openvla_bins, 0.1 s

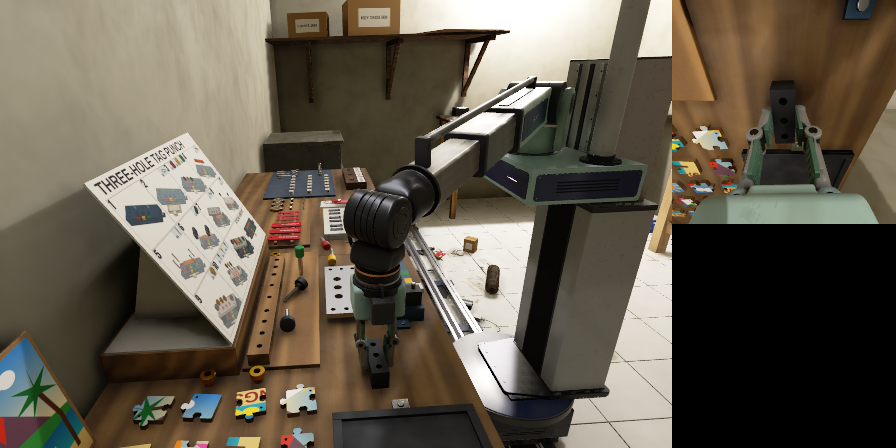R 62 203 596, 3 93 38, 100 -6 8, 25. Base. Camera 443, -3 -93 -37

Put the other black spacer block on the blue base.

128 119 126 128 123 126 41 128 128 128
